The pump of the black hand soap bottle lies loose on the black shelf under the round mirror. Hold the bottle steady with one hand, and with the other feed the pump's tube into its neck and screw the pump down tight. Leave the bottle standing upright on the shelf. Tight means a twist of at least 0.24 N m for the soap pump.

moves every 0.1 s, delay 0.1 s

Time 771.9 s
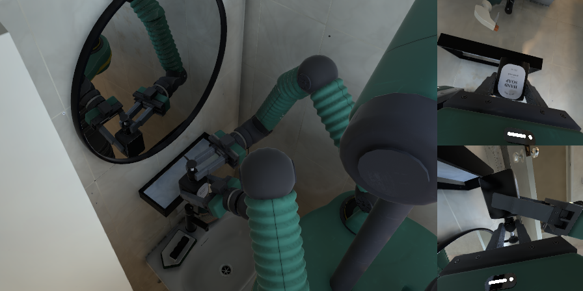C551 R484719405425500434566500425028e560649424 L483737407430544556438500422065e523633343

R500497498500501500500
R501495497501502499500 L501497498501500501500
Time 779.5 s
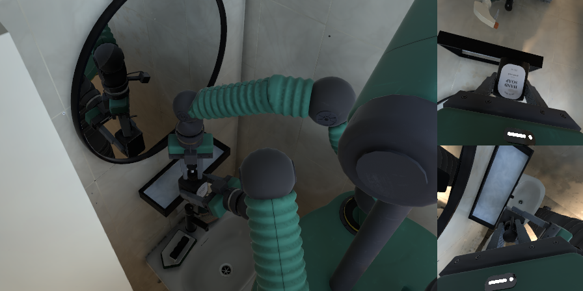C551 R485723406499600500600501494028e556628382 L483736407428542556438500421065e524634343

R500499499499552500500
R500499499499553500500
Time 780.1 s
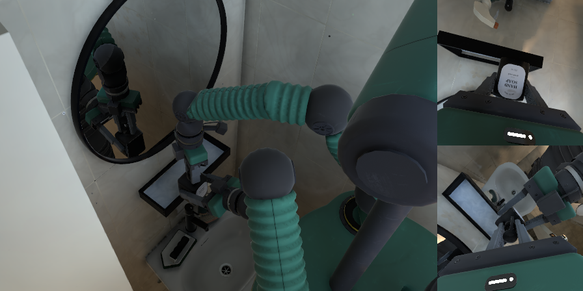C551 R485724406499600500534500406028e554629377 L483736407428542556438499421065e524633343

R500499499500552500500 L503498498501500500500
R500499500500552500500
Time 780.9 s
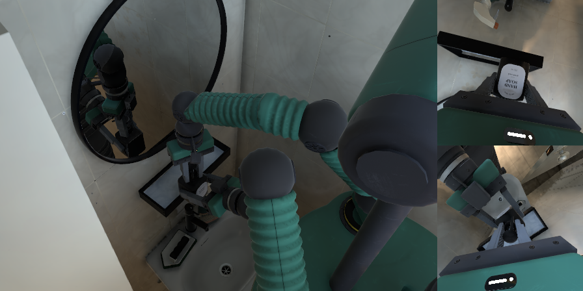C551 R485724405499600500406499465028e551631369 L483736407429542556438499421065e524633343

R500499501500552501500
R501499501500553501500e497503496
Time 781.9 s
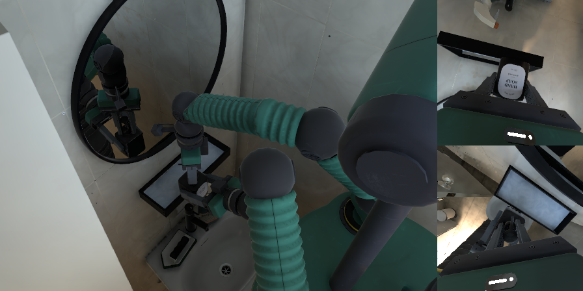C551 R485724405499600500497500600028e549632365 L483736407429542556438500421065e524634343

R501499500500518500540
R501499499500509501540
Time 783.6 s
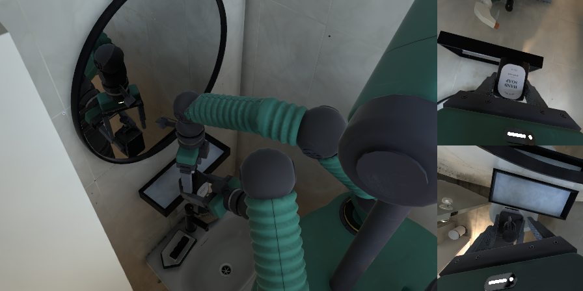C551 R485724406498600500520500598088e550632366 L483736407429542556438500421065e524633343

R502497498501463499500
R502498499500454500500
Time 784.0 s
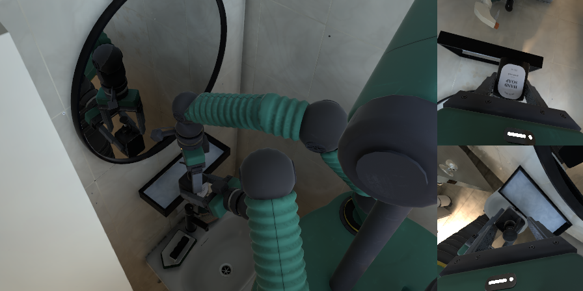C551 R485724405499600500462500592088e551631368 L483736407429542556438500421065e524633343

R501498499501448500500
R502499498500449499500
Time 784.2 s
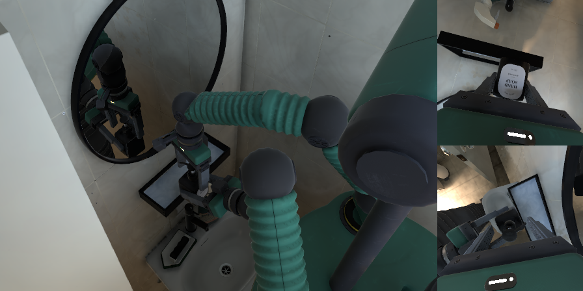C551 R485724405499600501437499577088e552630371 L483736407429542556438500421065e524633343

R502499499500449499500
R501498499500448500500
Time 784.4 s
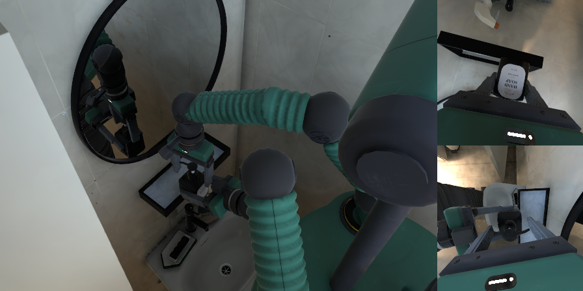C551 R485724405500600501408500540088e553629373 L483736407429542556438500421065e524633343

R501498499500448500500
R501498499500449500500
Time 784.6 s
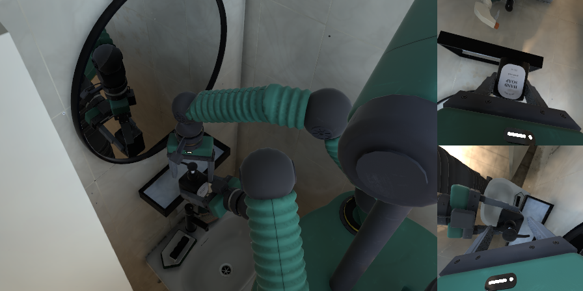C551 R485724405500600501401500511088e553629375 L483736407429542556438500421065e524633343

R501499499500449500500
R501499499500448500500
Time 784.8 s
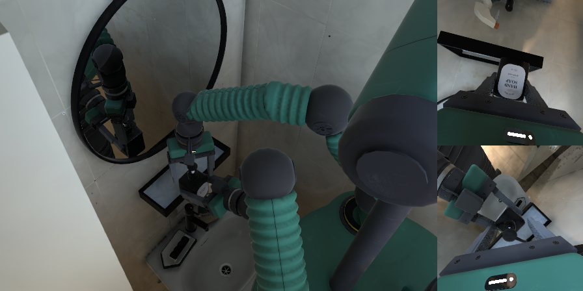C551 R485724405499600500407500464088e554629377 L483736407429542556438500421065e524633343

R502498499501448500500
R502498499501449500500
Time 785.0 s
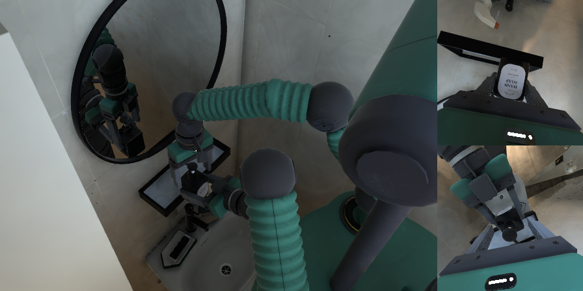C551 R485724405499600500427500432088e555628379 L483736407429542556438500421065e524633343

R501498499500449499500
R501499499500448499500
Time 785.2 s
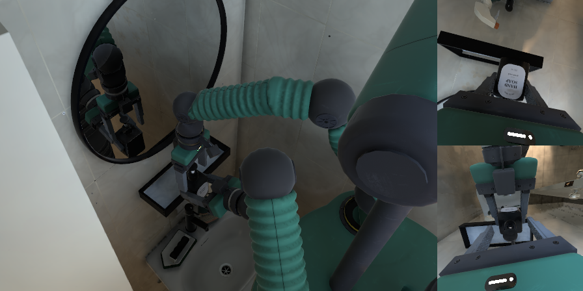C551 R485724405499600501458500409088e556628380 L483736407429542556438500421065e524633343

R501499499500448500500
R501498499501448500500
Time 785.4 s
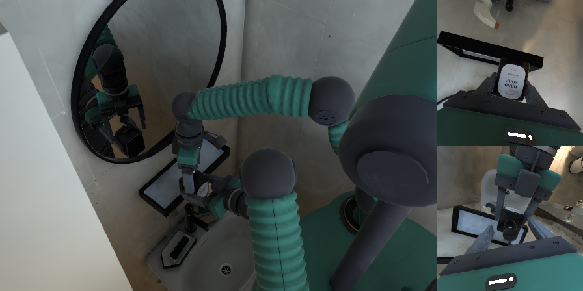C551 R485724405500600500486500401088e556628382 L483736407429542556438500421065e524633343

R501498498501449500500e500501504
R501499498500449500500
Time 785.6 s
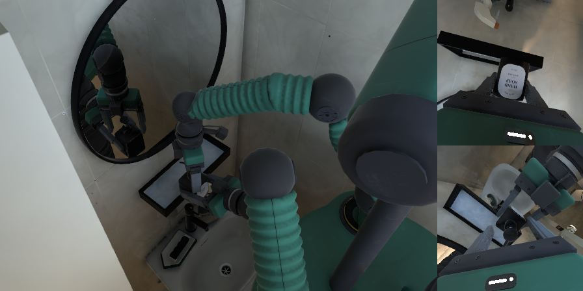C551 R485724406499600501524501403088e556628384 L483736407429542556438500421065e524633343

R502499498500448500500
R501498499501448500500
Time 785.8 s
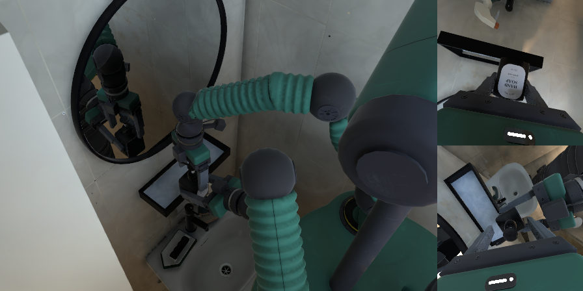C551 R485724405499600500558501419088e557628385 L483736407429542556438500421065e524633343

R501498499501449500500
R501499499500449499460
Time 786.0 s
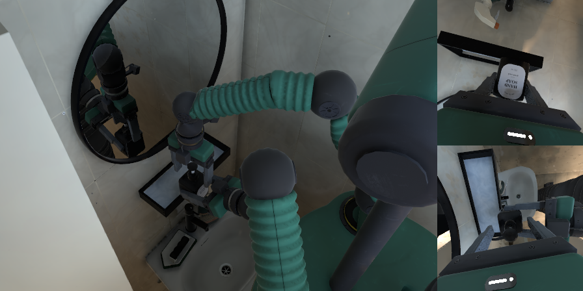C551 R485723405499600501590501455088e557628386 L483736407429542556438500421065e524633343

R501499499500448499460
R501498499500450500466
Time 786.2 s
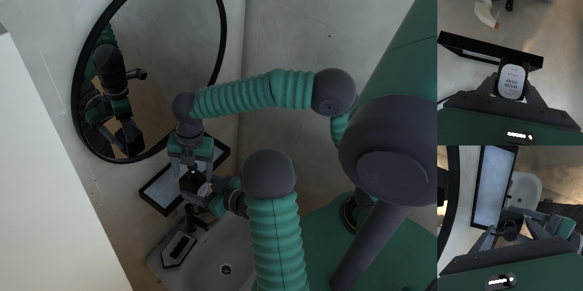C551 R485724406500600500600500492072e557628388 L484736407429542556438500421065e524633343

R503499498500458500500
R501499498501469501460
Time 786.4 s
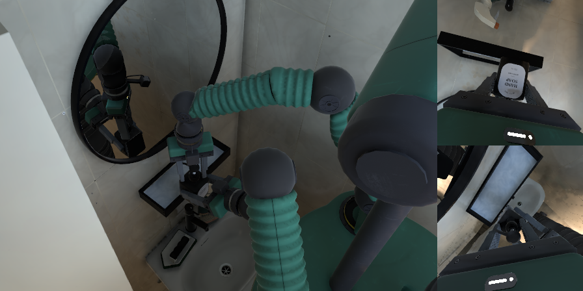C551 R485724405500600500596500528044e558629390 L483736407428542556438500421066e524634343

R501499498501481500460
R501498498500491500469
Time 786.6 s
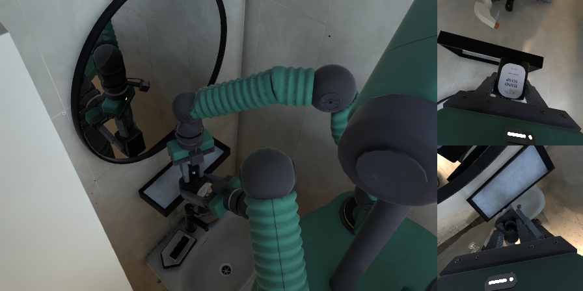C551 R485724405500600501589500546029e558629391 L483736407429542556439500421066e524633343

R500498499500497500500
hold
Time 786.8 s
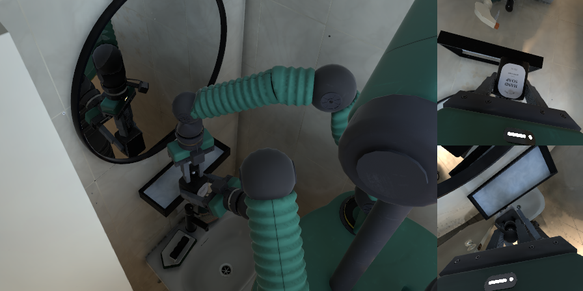C551 R485724405500600501586500550028e558629391 L483736407429542556439500421066e524633343

R500498499500500500500
hold
R501498499500502500500
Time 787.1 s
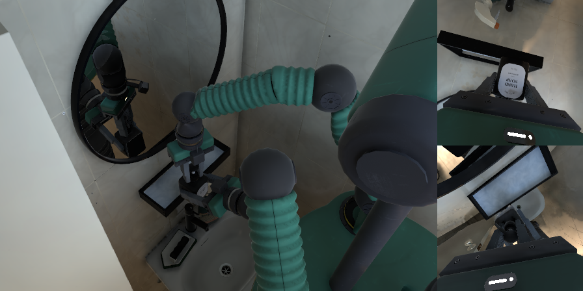C551 R485724405500600501586500551028e558629391 L483736407429542556439500421065e524633343

R501498499500512500500
R501498499500524500500
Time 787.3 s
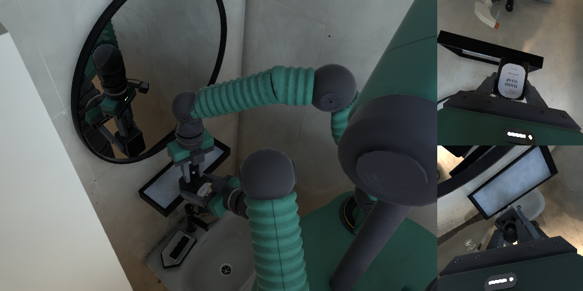C551 R485724405500600501586500550028e558629391 L483736407429542556438500421065e524633343

R500499498500536500500
R500499498500544500500
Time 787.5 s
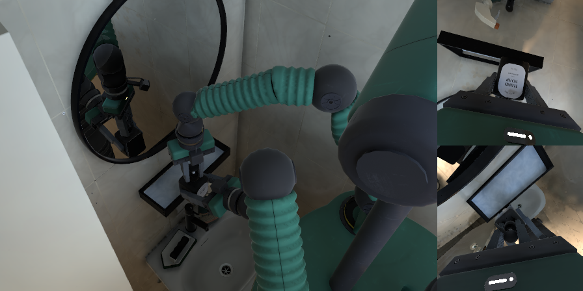C551 R485724405499600500591500541028e558629391 L483736407429542556438500421065e524633343

R501498499500547500500
R501498499500548499500
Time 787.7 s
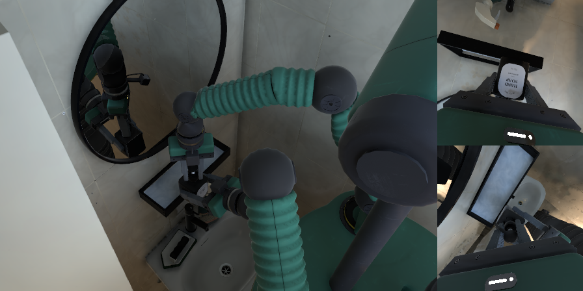C551 R485724405499600500599501513028e558628389 L483736407429543556438501421065e523633342

R501498499500549499500
R500498499500549499500
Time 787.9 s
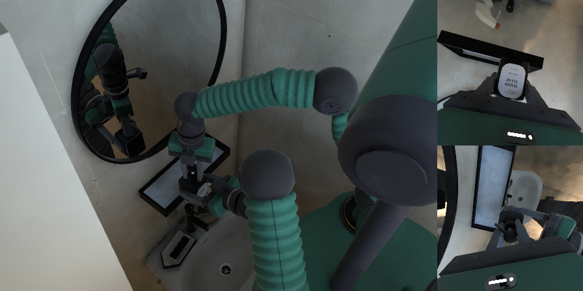C551 R485724405498600500596502470028e558628388 L483736407429543556438502421066e523633342

R500498499500549498500
R500498499500548498500
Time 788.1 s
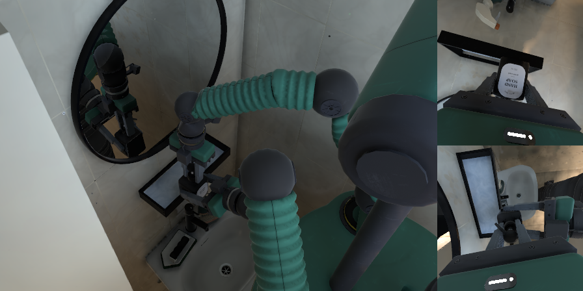C551 R485724405498600500584502446028e558628387 L483736407429543556438501421066e523633342

R500498499500548499500e493502490
R500498499500549499500
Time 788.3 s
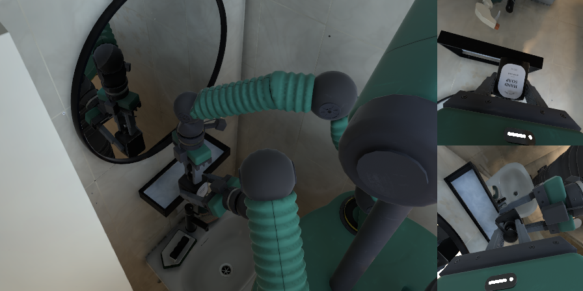C551 R485724405499600500553501415028e557628385 L483736407429543556438501421066e523633342

R500498498500549500500
R500498499500548500500
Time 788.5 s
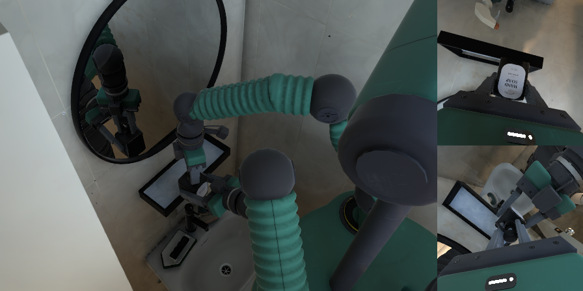C551 R485724405499600501520501402028e556628383 L483736407429543556438501421066e524633342

R500498499499548500500
R500498500499548500500
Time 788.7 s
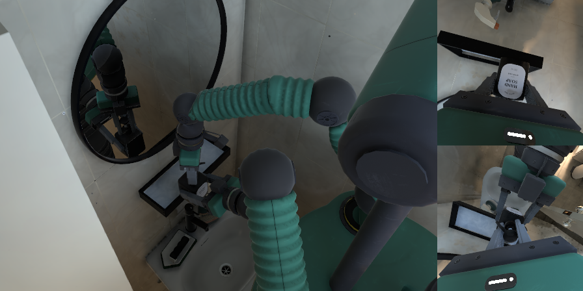C551 R485724405499600501485501401028e556628381 L483736407429543556438500421065e524633342

R500498500500544500500
R500498500500538500500
